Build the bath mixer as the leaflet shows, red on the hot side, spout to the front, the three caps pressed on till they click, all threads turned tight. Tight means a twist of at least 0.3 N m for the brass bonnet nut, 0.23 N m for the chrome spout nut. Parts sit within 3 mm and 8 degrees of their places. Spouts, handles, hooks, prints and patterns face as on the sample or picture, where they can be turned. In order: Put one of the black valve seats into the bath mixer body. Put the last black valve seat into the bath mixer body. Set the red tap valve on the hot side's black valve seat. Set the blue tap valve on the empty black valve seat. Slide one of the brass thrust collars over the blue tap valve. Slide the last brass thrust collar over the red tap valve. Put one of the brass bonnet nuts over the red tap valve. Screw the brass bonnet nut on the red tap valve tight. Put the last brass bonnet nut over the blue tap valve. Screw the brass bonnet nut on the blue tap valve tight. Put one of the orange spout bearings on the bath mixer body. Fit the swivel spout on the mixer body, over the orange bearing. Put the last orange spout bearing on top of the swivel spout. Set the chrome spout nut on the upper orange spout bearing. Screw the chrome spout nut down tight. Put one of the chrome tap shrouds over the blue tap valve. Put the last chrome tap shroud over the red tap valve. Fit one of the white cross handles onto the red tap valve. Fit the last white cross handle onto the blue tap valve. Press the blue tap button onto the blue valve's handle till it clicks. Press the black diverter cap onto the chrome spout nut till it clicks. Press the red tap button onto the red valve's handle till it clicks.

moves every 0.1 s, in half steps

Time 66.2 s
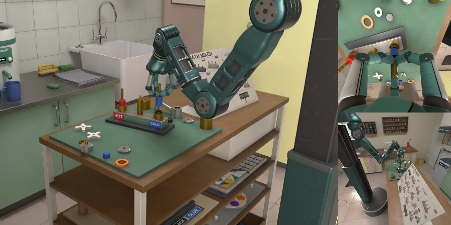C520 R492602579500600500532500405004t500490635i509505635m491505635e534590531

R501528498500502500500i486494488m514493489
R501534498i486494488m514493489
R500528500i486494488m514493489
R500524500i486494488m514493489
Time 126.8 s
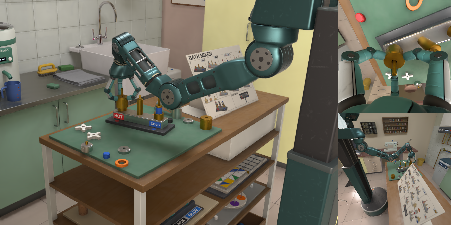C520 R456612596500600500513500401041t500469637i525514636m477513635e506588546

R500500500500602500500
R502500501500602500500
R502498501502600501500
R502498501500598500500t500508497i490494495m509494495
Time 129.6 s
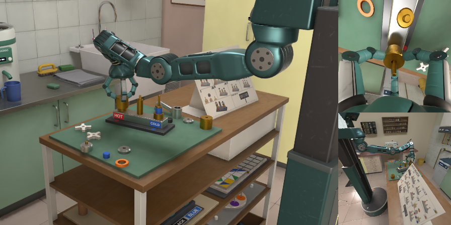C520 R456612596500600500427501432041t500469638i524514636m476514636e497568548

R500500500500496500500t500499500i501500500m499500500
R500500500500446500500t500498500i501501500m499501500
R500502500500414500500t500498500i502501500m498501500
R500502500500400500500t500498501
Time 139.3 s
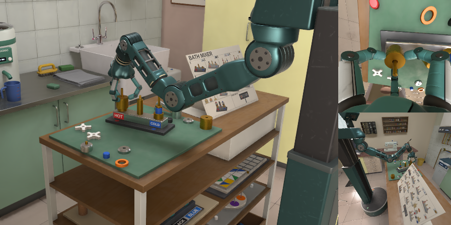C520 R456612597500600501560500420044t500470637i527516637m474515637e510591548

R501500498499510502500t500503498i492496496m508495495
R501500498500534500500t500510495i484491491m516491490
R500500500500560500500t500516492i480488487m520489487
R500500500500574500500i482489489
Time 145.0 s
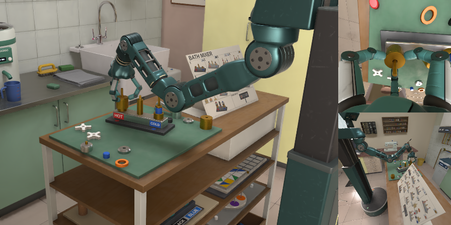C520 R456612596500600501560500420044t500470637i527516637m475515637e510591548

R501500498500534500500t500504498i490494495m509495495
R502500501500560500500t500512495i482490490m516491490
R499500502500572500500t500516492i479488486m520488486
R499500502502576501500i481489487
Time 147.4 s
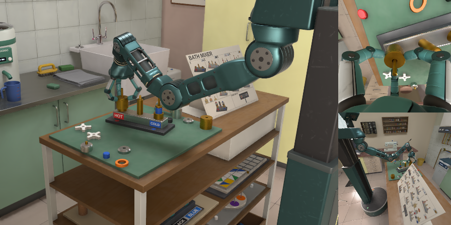C520 R456612596500600500539500408047t500467640i528516636m474515636e507590546

R502500501500444500500t500505496m504498500
Rm504498500
R500500500500500500500t500500499i497498499m503498498
R503500499500510500500t500506497i488493495m510494494
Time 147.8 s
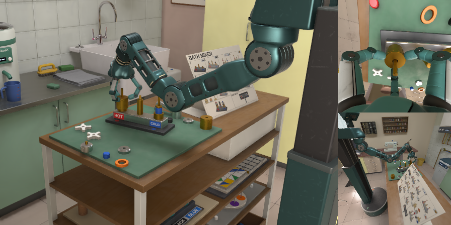C520 R456612596500600501560500420043t500470637i528516636m476514636e509591548

R503500499500534500500t500512493i482489489m517490488
R502500501499560502500t500515492i481489488m519489487
R500502500499574502500t500514493
R500502500500576500500
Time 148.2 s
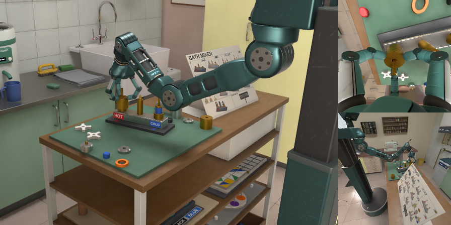C520 R456612596499600500528501404041t500470637i525515635m477513635e507589546

R500504500501578498500
R502506501499578497500
R502506501500580500500t500516492i484490490m517489488
R501508503500576500500
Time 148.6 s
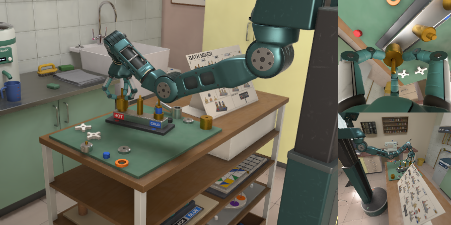C520 R456611596499600501475501403041t500469637i524514635m477513635e502582545

R499502502498484499500
hold
Rt500515492i483490489m517489488
Rm517488488
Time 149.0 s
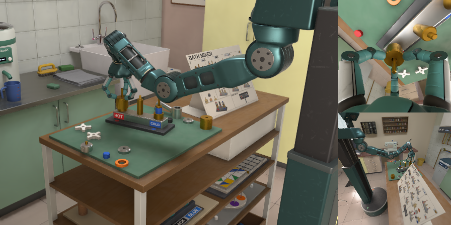C520 R456611596499600501481501402040t500469637i525514635m478513635e502582545

Ri483489489m517488488
R502504501t500518490i480487486m520486485
R502510501498500499500t500520488i478486483m522485482
R504514501497504497500i477486482m523485481
R504514501497512497500t500521488i477486482m523484481
R504514499496516499500i477485482m523484481
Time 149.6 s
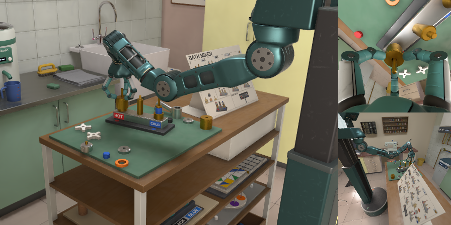C520 R456611596500600501478501403040t500470637i525514635m477513635e502581546

R504514499498512499500t500520488i477485482m523484481
Ri478485482m523484481
Ri478485483m523484481
Ri478486483m523484481
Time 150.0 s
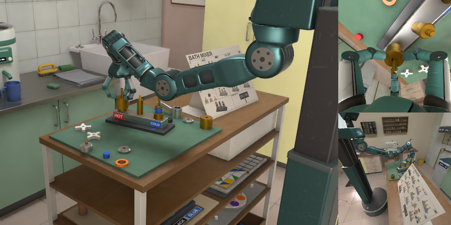C520 R456611596499600501473501404040t500470636i524514635m477513635e501581546

R503514499497508497500t500519489i479486484m522484482
R503514499497528497500t500517491i480487486m520484484
R503514499498550499500i481487487m519485485
R503514499498562499500t500516492i482488488m518485486
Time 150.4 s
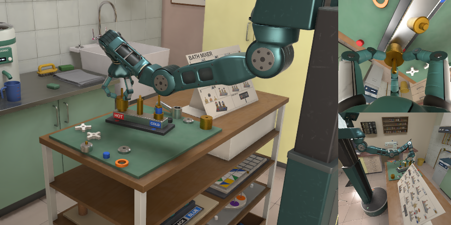C520 R456611596499600501452500412040t500470636i524514635m477513635e500577546

R504514499496560499500t500515492i483488488m518486486
R504514499497540497500i483488489m517486487
R499502502500488500500i484488489m517486487
Ri485489490m517485487
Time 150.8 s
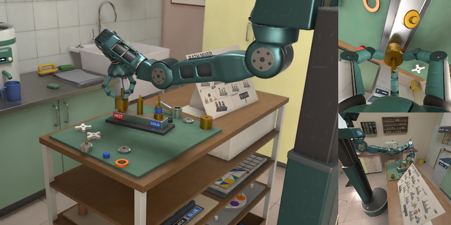C520 R456611596500600501444501417040t500469637i524514635m478513636e498572547

Rt500518491i484488489m516486487
Ri484488489m516486486
Ri484488489m516485486
R501504503500502500500t500520489i481486485m520484482
R503510503498504499500t500522487i479485483m521483480
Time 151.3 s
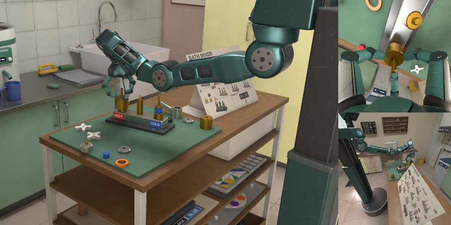C520 R456611596500600501444501417040t500469637i524514635m478513636e498573547

R504514501496508499500i479485483m521483480
R504514501496516501500i479485483m522482480
R504514501497520501500t500521488i479485483m522482480
R504514501498516499500i479485483m522482480
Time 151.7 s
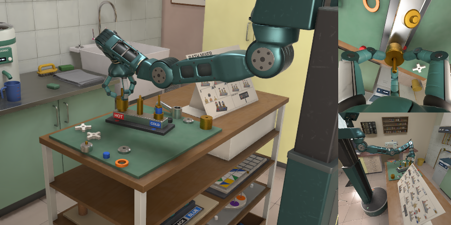C520 R456611597499600501438500421041t500470637i526515635m478513636e498571547

R504514499i478484483m522482480
Ri477484483m522482480
Ri477484483m522482480
Rt500513493i484489490m516488488
Rt500503499i496497499m504497498
R505512498t500499500i500500501m499500500
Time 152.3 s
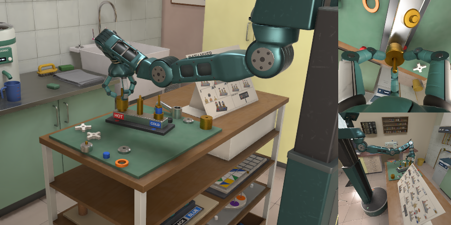C520 R456611597500600501437500422041t500470636i526515635m478513636e498570548

R505510498t500498500i501501500m499501500
R504506499t500497500i502501502m498501500
R503496499t500497501i503502504m498501501
R503488499t500496503i505503507m494504505
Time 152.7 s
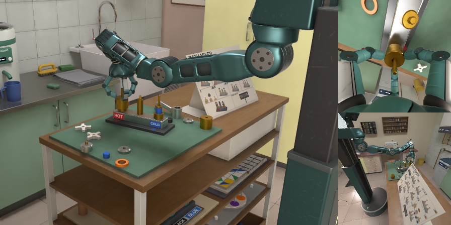C520 R456611597500600500436500424046t500467637i528516637m475514635e498570548

R500488500t500498503i503502504m493504506
Ri501500500m495503503
Rt500501500i499500499m499501501
hold
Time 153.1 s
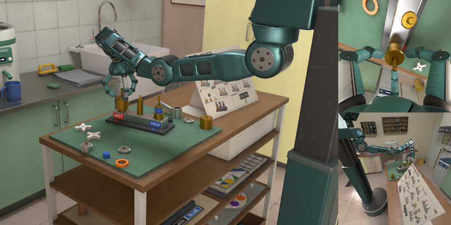C520 R456609597500600500435500424053t500465639i530517640m469518640e498569548

R500500500t500500501
R500494500e500494500
R500484500e500484500
R500472500e500472500
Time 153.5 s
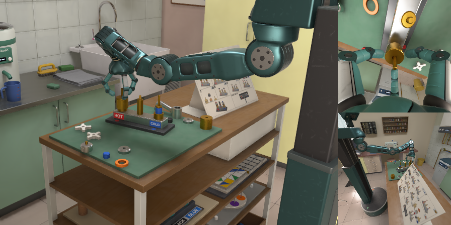C520 R456608597500600500435500424053t500465640i530517640m470517640e498568548

R501462498e500464500
R501454498e500458500
R500448500e499454502
R500456500e499458502
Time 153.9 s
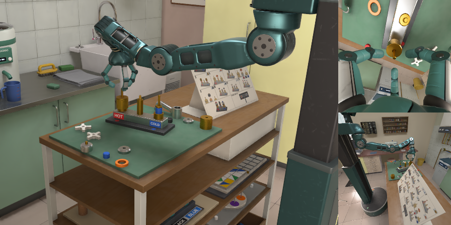C520 R456598596500600500436500424053t500465640i530517640m470517640e498559548

R502458501e500460500
R500460500e500458500
R500456500e500456500
R500460500e500458500
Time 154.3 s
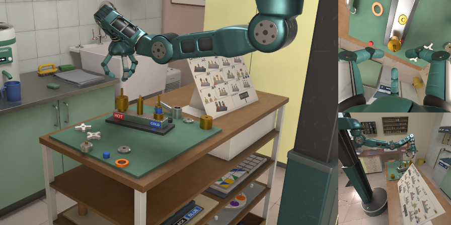C520 R456589596500600500435500424053t500465640i530517640m470517640e498550548

R500458500e500458500
R500460500e500460500
R500460500e500460500
R500460500e500460500
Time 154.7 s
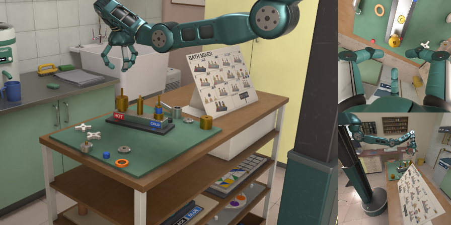C520 R456581596500600500436500424053t500465640i530517640m470517640e498542548

R500460500e500460500
R500462500e500460500
R500460500e500460500
R500462500e500462500
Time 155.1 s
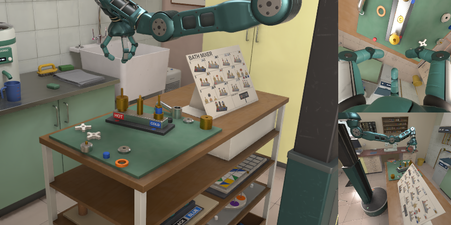C520 R456572596500600500435500424053t500465640i530517640m470517640e498533548

R500462500e500462500
R500462500e500462500
R500462500e500462500
R500462500e500462500
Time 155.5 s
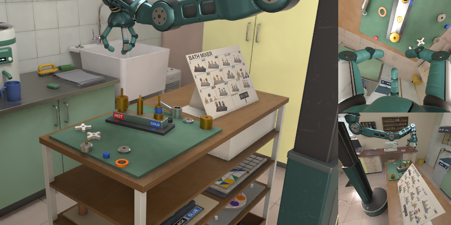C520 R456564596500600500435500424053t500465640i530517640m470517640e498525548

R500462500e500462500
R500462500e502462501
R502466501e502464501
R502474501e503468499
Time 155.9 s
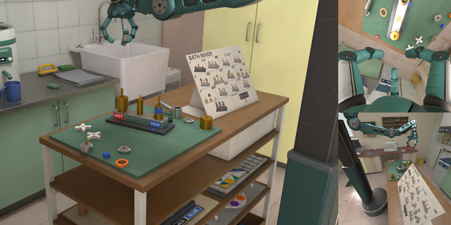C520 R456556597500600500436500424053t500465640i530517640m470517640e498517548

R500484500e503478499
hold
hold
R516512501500498500500
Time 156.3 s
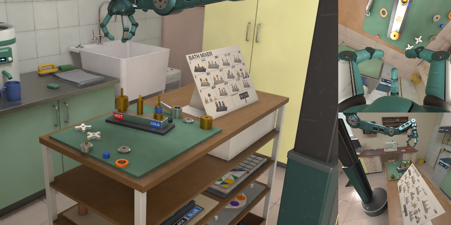C520 R456555596500600500435500424053t500465640i530517640m470517640e498514548

R537526502500494500500
R565544501500492500500
R582554501500490500500
R593564500500488500500
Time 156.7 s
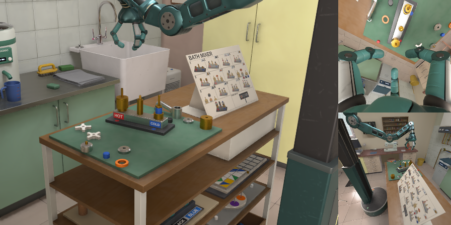C520 R468563597500600500440500420053t500465640i530517640m470517640e506532547

R592566498500486500500
R590568495498486499500
R590566495499488497500
R591568493501488498500
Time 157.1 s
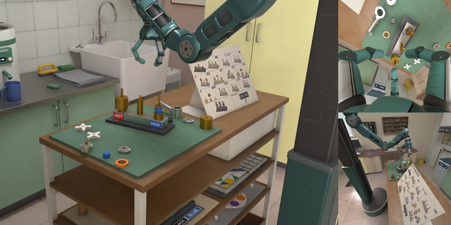C520 R487577596500600499448499415053t500465640i530517640m470517640e521551543

R591568489500488500500
R589568486500486500500
R589566486500486500500
R588568484500488500500
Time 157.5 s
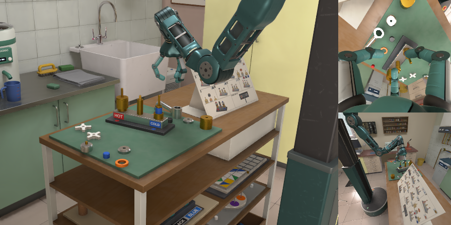C520 R506592594500600499456499410053t500465640i530517640m470517640e538565534

R586568483500488500500
R587570479500488500500
R586570479501486498500
R582568477501486498500
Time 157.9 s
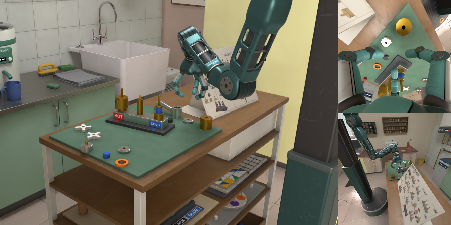C520 R524606590500600499465499406053t500465640i530517640m470517640e553573522

R575562477500488500500
R559548482500492500500
R538532488502494501500
R517516493
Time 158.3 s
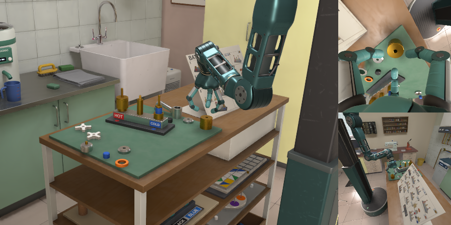C520 R537617586499600500472499404053t500465640i530517640m470517640e561575512

hold
hold
hold
hold
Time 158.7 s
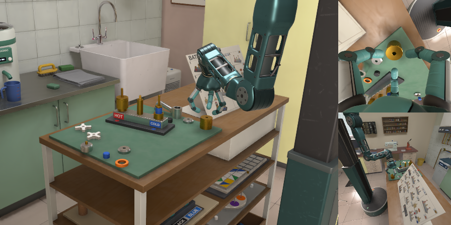C520 R538617585500600500472500404053t500465640i530517640m470517640e562576511

R501514503
R501528503499500497500
R502534501
R499532502t500500499
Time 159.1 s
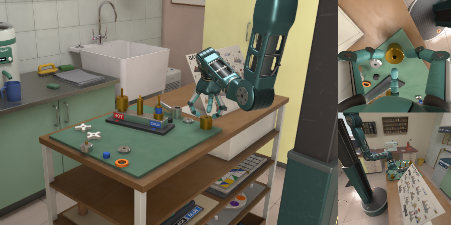C520 R538622586501600499472499404053t500465640i530517640m470517640e562576511

R500526500i499500499m501500499
R500518500
hold
hold
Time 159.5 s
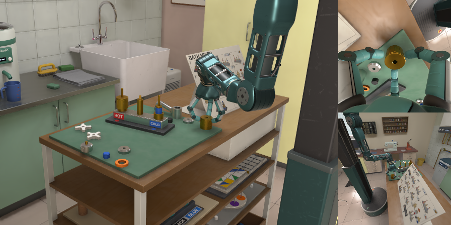C520 R538626586501600499472499404052t500465639i529517639m471517639e562576511

hold
Rt500505497i496498497m504498497
hold
Ri496498498
Ri501501500m498501500
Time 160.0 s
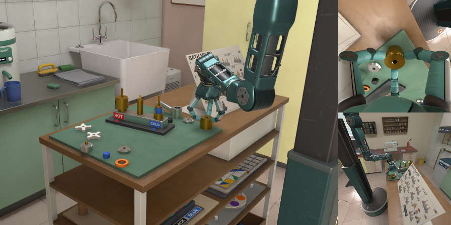C520 R538626586501600499472500404045t500470637i527515637m473516637e562576511

R500500500t500499501i496498498m504497498
Rt500505499i489493494m512493494
Rt500511496i482490489m519489489
R500500500t500513494i482489488m519489488
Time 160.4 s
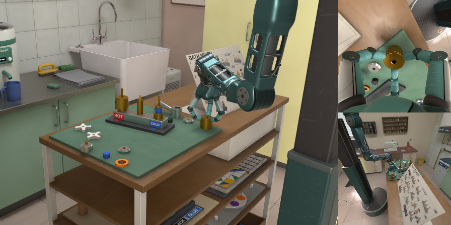C520 R538626586501600499472500404041t500470637i524514635m475514636e562576511

Ri483490489
hold
R500498500
hold
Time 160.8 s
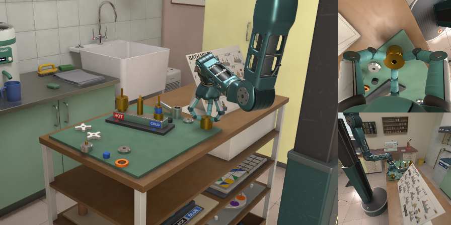C520 R538626586501600499472500404041t500471637i524514635m475514636e562576511

R500498500
hold
R498486499
R496468499
R484444499502496501500
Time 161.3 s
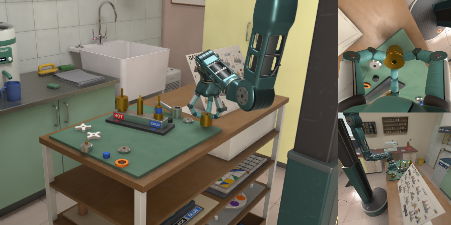C520 R537622586501600499472500404041t500471637i524514635m475514636e562576511

R465424497500488500500
R446416492500482500500
R432420489500478500500
R424426489500474500500
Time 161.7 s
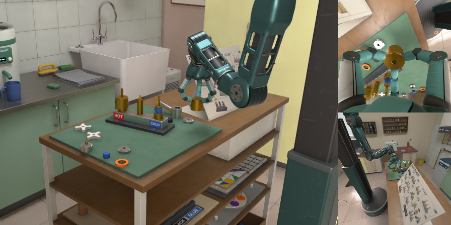C520 R525605584501600500486501401041t500471637i524514635m475514636e558575515

R417432489498472499500
R411438488498472499500
R409444488497470501500
R408452485499470502500
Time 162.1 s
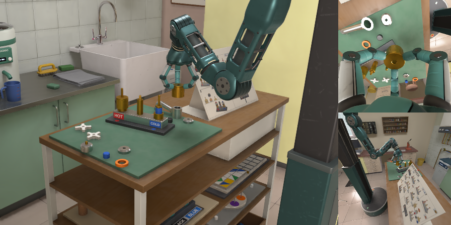C520 R507593581501600500507500400041t500471637i524514635m475514636e547571523

R408462485499470502500
R424478489500474500500t500512493i483490490
R448498493500482500500
R472508497499492502500
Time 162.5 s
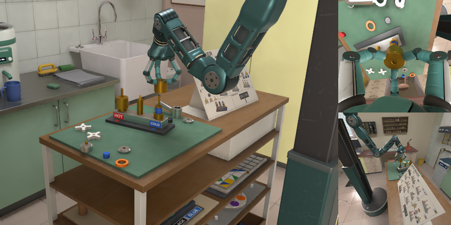C520 R492590579501600500523500403041t500471637i524514635m476514636e539568526

hold
hold
hold
hold
Rt500513493i483489490m516490489
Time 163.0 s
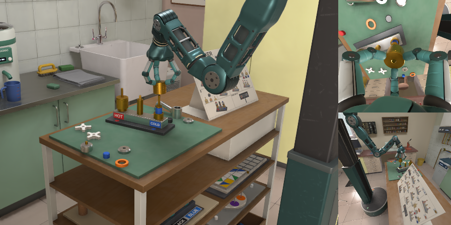C520 R492590579500600500523500403040t500470637i525514636m476514636e538568526

Ri484489490m516490489
Ri484489490m516490489
Ri484489489m516490489
R501510498500498500500i484489490
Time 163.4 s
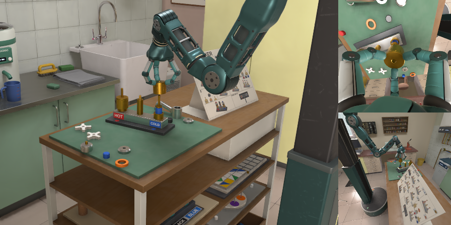C520 R492590579500600500523500403040t500470637i525514636m476514636e538568526

R499528496i484489490m516490490
R499544496i484489490m516490490
R499548497i484488490m516490490
R501542498i484488490m516490490
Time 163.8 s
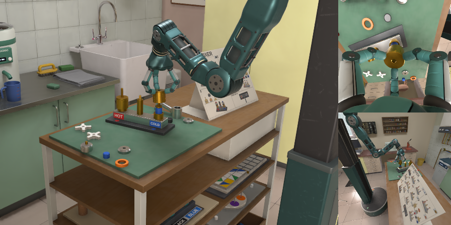C520 R492600579501600499524499403040t500470637i525514636m476514636e541570523

R500528500i484488490m516490490
R502520501i484488490m516490490
R502518501i484488489m516490489
R500522500i484488489m516490489
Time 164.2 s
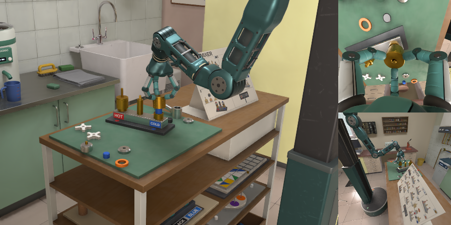C520 R492604579500600500524500403040t500470637i524514636m476514636e543570522

R500532500i484488489m516490489
R501536498502500501500i484488489m516490489
R501530498i484488489m516490489
R501520498i484488489m515490490
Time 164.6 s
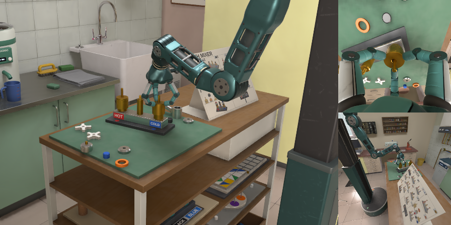C520 R492610579500600501524501403041t500470637i525514636m476514636e545571520

Ri484488489m515490490
Ri484488489m515490490
Ri484487489m515490490
Ri484487489m515490490
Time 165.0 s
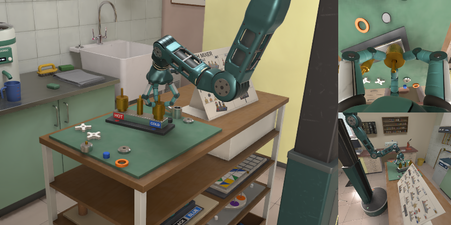C520 R492611579499600501524501403041t500470636i525514636m476514636e545571520

Rt500511495i486488491m514490492
R500504500i487489491m513491492
R500504500498524499500t500510496i488489492m512492493
R500504500496564499500t500509496i488489492m511492494
R500504500496592499500i489489492m511492494
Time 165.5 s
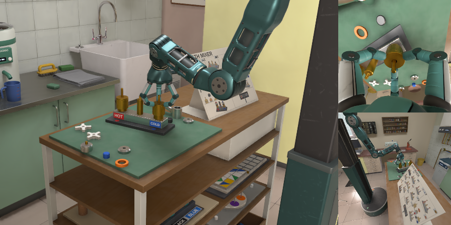C520 R492611579499600500495500400041t500470636i525514636m476514636e543571521

R500504500498604499500i489489492m510492494
R500504500498606499500i489490493m510492494
R500504500498606499500t500508497i490490493m510492494
R501504498499586497500t500504499i494494497m505496498
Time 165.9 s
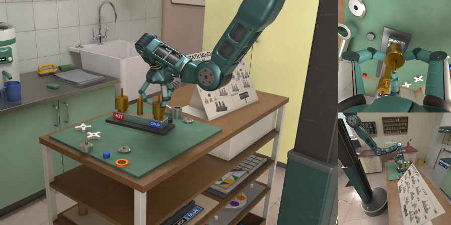C520 R492611579499600501429500429041t500470636i525514636m476514636e533566527

R503504499499548497500t500500501i499500500m501500500
R503504499498496499500t500499500i501500500m499500500
R503504499498442499500t500498500i501501500m499501500
R503504497498406499500t500498501i501501500m498501500
